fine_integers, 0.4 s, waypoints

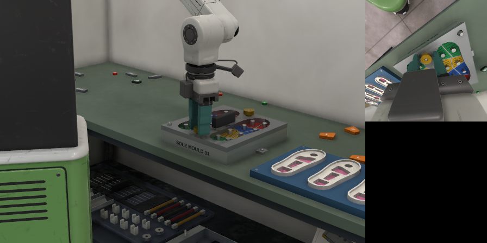R 363 -366 60, 0 0 -100, 97 23 0, 37. Base. Camera -916 -87 531, 93 -17 -33, -18 -98 1
36315,-36643,6019,19419,24651,-23,3697,0,0,0

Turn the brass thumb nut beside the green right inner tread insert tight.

36271,-36637,5975,7198,30554,16,3697,-9,-16,1
